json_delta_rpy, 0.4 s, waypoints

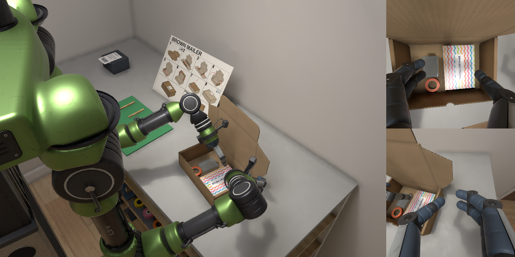R 548 -201 1009, 73 25 -63, 32 -95 0, 19, tips 0 -19 145, 12 18 146, -12 18 147. L 562 4 931, 31 -11 -94, -15 -99 7, 88, tips 0 53 145, 12 -53 147, -12 -52 147. Base. Camera 28 -652 1839, 40 62 -68, 84 -54 0

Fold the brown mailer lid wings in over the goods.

{"right": {"position": {"x": 23.5, "y": 9.9, "z": 42.6}, "rotation": {"roll": -0.2, "pitch": -12.8, "yaw": 15.7}, "thumb": {"thumb_x": 0.0, "thumb_y": -0.1, "thumb_z": 0.0}, "index": {"index_x": 0.0, "index_y": -0.1, "index_z": 0.0}, "middle": {"middle_x": 0.0, "middle_y": -0.1, "middle_z": 0.0}}, "left": {"position": {"x": 29.4, "y": 87.2, "z": 28.6}, "rotation": {"roll": -6.8, "pitch": -24.5, "yaw": -12.9}, "grip": 0.42, "thumb": {"thumb_x": 0.0, "thumb_y": -19.1, "thumb_z": 0.2}, "index": {"index_x": 0.0, "index_y": 18.4, "index_z": -0.1}, "middle": {"middle_x": 0.0, "middle_y": 18.2, "middle_z": 0.1}}, "base": {"forward": -0.1, "left": 0.0, "turn_left": 0.0}}
